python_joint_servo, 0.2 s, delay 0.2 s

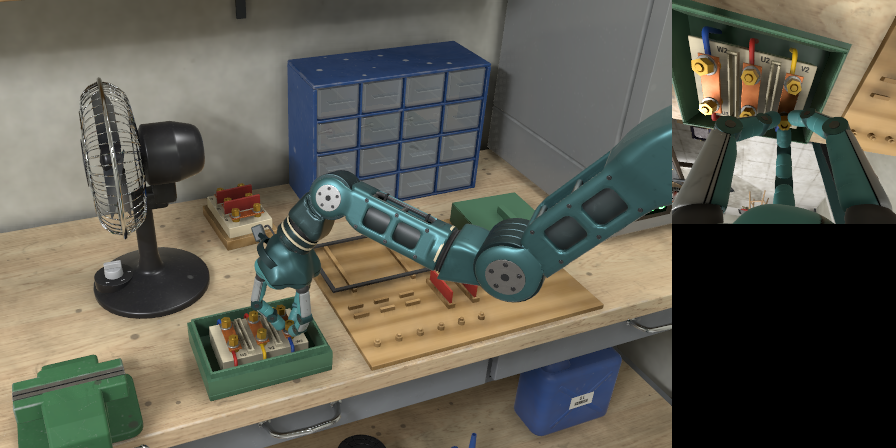R joints -9 29 75 20 -69 148, 589 113 75, 0 0 -100, -78 -63 0, 12, tips 0 -14 151, 13 7 152, -12 7 153. Torso joints 824. Base. Camera 13 836 833, 48 -70 -53, -82 -57 2
arm.servo_j([-0.149, 0.507, 1.305, 0.357, -1.207, 2.589])
arm.gripper.move(0.012)
arm.move_thumb(0.000, -0.014, 0.151)
arm.move_index(0.013, 0.007, 0.152)
arm.move_middle(-0.012, 0.007, 0.153)
torso.move(0.824)
base.move(0.000, 0.000, 0.000)

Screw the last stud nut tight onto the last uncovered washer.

arm.servo_j([-0.088, 0.685, 0.984, 0.686, -1.562, 1.734])
arm.gripper.move(0.015)
arm.move_thumb(0.000, -0.019, 0.153)
arm.move_index(0.014, 0.008, 0.152)
arm.move_middle(-0.011, 0.006, 0.153)
